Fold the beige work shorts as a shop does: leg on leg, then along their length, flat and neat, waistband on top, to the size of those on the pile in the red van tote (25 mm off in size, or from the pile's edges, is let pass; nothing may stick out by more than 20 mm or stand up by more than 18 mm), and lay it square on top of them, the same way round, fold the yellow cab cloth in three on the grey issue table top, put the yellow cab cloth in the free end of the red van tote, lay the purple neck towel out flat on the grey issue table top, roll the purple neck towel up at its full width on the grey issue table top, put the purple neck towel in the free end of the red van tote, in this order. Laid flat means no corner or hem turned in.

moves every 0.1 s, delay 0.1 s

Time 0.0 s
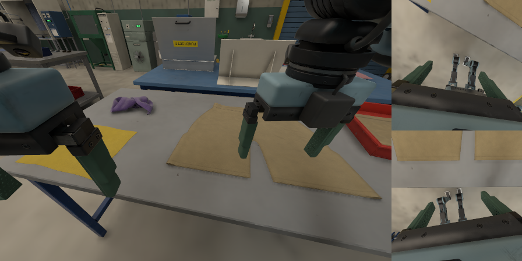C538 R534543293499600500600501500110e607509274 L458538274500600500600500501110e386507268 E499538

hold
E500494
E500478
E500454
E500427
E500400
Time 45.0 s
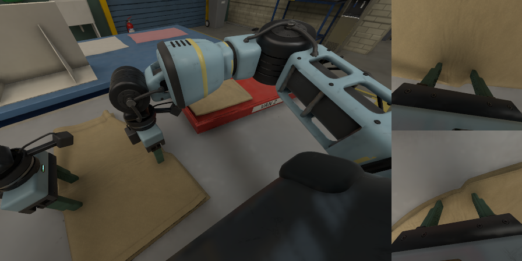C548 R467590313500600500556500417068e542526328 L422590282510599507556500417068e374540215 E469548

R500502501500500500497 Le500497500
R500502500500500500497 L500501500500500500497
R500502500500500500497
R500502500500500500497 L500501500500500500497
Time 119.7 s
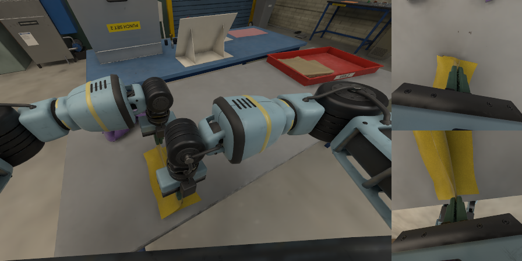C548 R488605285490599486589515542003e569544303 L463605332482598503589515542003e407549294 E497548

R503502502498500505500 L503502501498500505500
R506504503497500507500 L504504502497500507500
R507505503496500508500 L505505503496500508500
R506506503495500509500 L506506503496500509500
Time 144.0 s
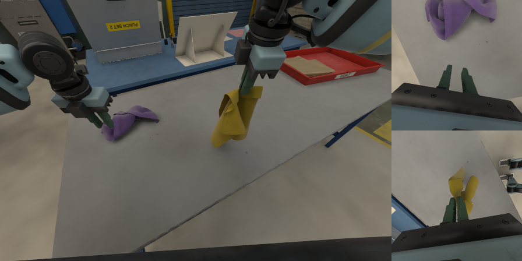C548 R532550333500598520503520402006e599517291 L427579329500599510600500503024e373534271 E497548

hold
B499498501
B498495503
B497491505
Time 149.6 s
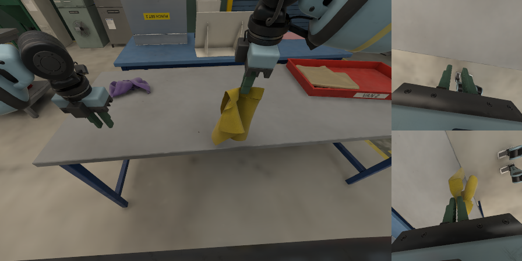C548 R533551335501598518482518403006e598517291 L427579330500599510600500503024e373534271 E497548

R502501503499512501500
R502501503499513501500
R502501503499513501500
R502501503499514501500
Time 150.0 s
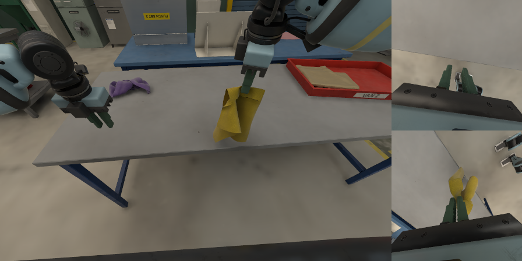C548 R534551336503599516463516408006e598517292 L427579329500599510600500503024e373534271 E497548

R502501503499514502500
R502501503498514502500
R502501503498515502500
R502501503499515501500
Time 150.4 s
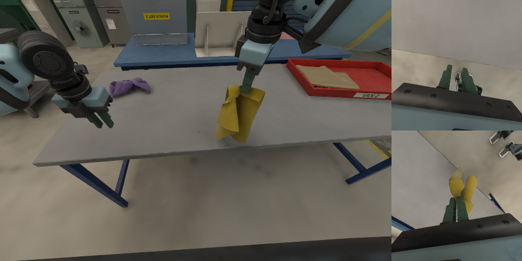C548 R534551337503599512445512418006e597517292 L427579330500599510600500503024e373534271 E497548

R502501502499515501500
R502501502499515501500
R502501503498515502500e498497500
R502501503498515502500
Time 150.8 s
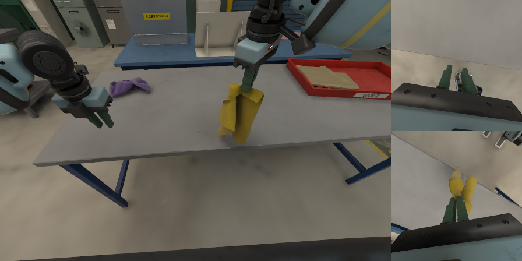C548 R535552338504599510428510432006e596517293 L427579330500599510600500503024e373534271 E497548

R502501503499515501500
R502501503499514501500
R502501503499514502500
R502501503499514502500
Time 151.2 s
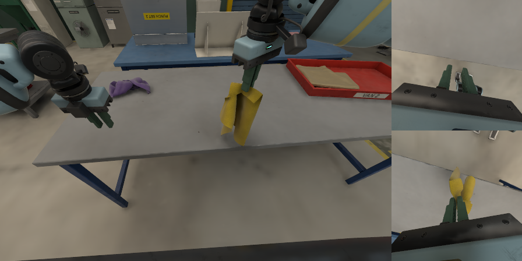C548 R536552339504600506414506449006e595516293 L427579329500599510600500503024e373534271 E497548

R502501503498514501500
R501501502498513501500
R501501502499512501500
R501501503499512501500
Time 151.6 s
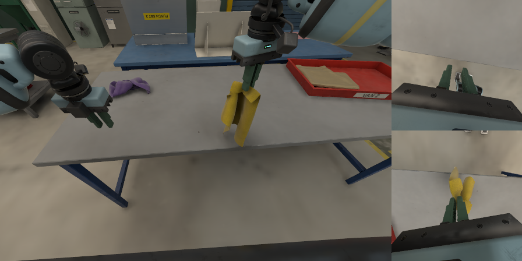C548 R537553340503600503406504467006e595517293 L427579329500599510600500503024e373534270 E497548

R501501503499511501500
R501501502499510501500
R501501502499510501500
R501501502499509501500
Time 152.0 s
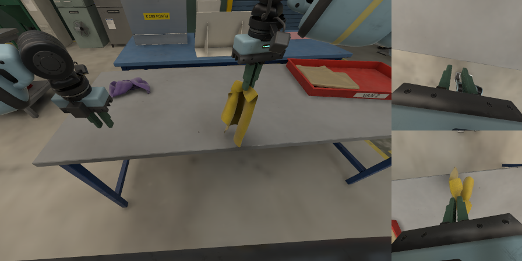C548 R537553341501600501402502483006e594517293 L427579329500599510600500503024e373534270 E497548

R501501501499508501500
R501500501500507501500
R501500501500506501500
hold
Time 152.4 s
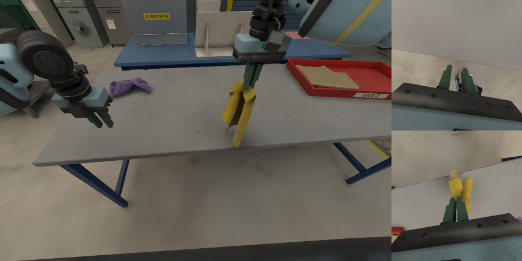C548 R538553342500600500400500494006e595517293 L427579329500599510600500503024e373534270 E497548

hold
hold
hold
hold
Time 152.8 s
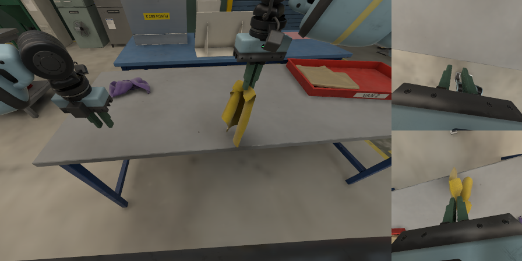C548 R538554342500600500400500496006e595518293 L427579329500599510600500503024e373534270 E497548

hold
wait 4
R505500504
R509500508
R512501510500501500500
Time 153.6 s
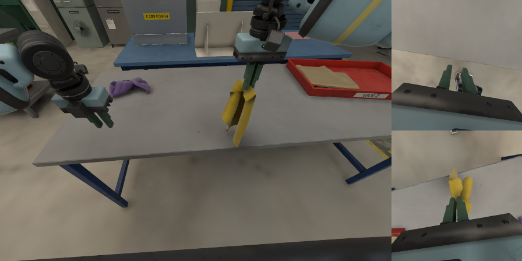C548 R539553343500600500400500495006e595518293 L427579329500599510600500503024e373534271 E497548

R512501510
R511500509
R509500508
R505502506
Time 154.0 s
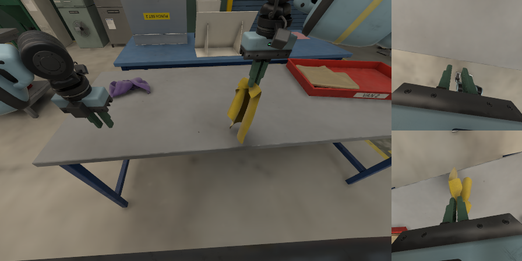C548 R543554347500600500400500496006e596518293 L427579329500599510600500503024e373534270 E497548

R501505505
R497509503
R495514501
R493519499
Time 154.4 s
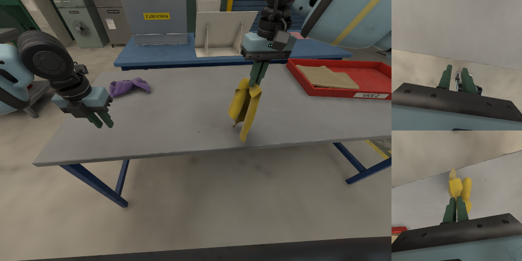C548 R544556349500600500400500496006e595519293 L427579329500599510600500503024e373534270 E497548

R491523498e500508502
R489525498e498508503
R488525498e495509505
R487522498e495508504
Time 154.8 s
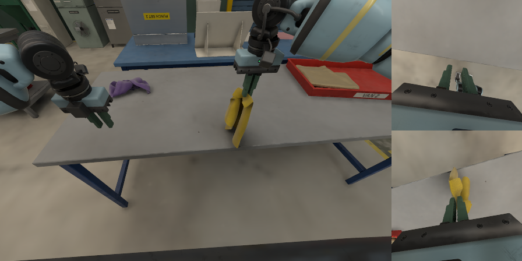C548 R541565348500600500400500496006e595523295 L427579330500599511600500503024e373534271 E497548

R487519498
R485518497
R483517497
R481516497
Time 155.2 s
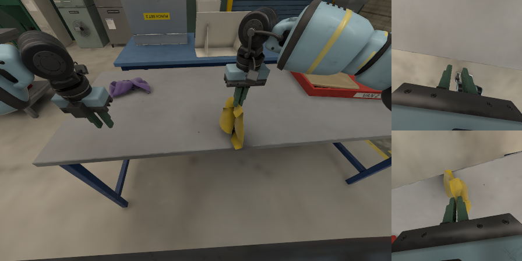C548 R535574348500600500400500496006e592526296 L427579329500599510600500503024e373534271 E497548

R480515496
R479515496
R478515496
R479516496
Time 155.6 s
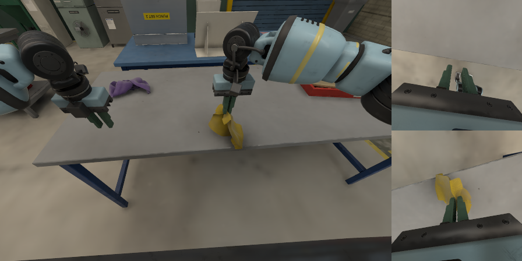C548 R526581346500600500400500496006e587529299 L427579329500599510600500503024e373534271 E497548

R480516496
R481517496
R482517496
R482517496
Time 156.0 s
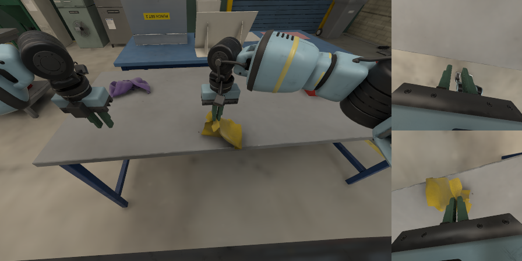C548 R518588345500600500400500496006e581533301 L427579329500599510600500503024e373534271 E497548

R482517496
R483517496
R483517496
R484517496
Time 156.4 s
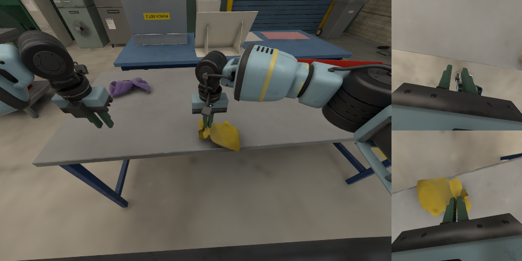C548 R510595343500600500400500497006e575537302 L427579329500599510600500503024e373534271 E497548

R484516496
R485515497
R485515497
R485514497
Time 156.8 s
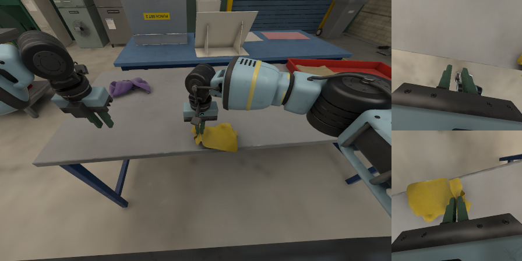C548 R503602342500600500400500497006e570540303 L427579329500599510600500503024e373534271 E497548

R486514497
R487513497
R488512497
R489511497
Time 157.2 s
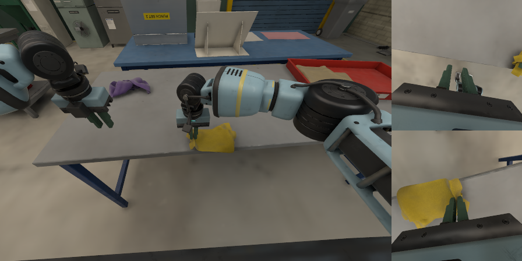C548 R497608340500600500400500497006e564544304 L427579329500599510600500503024e373534271 E497548

R490511498
R491510498
R491510498500499500500
R493509499
